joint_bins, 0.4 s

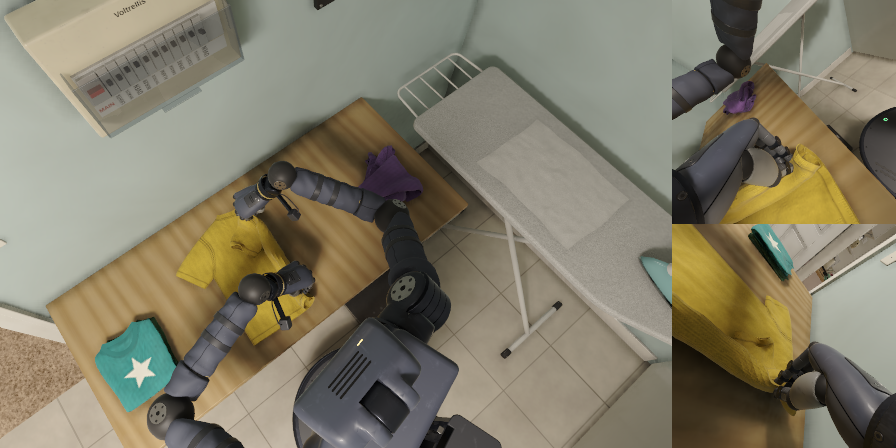R joints 38 43 -26 93 69 -74 -46, 592 -266 61, 23 -10 -97, 44 90 1, 0, tips 14 37 126, 21 52 126, 2 50 126, -12 47 122, -28 48 110. L joints 71 6 -86 98 86 -60 -25, 341 -164 60, 0 -1 -100, 39 92 -1, 0, tips 14 -39 124, 21 -51 126, 4 -50 125, -12 -47 122, -28 -49 110. Torso joints 661. Base. Camera 100 41 1266, 21 -32 -92, -84 -55 0

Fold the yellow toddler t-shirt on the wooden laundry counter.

157 114 113 126 114 105 149 0 128 128 128 128 128 128 128 128 128 128 128 128 128 128 128 127 153 146 144 146 127 113 0 128 128 128 128 128 128 128 128 128 128 128 128 128 128 128 128 128 128 128
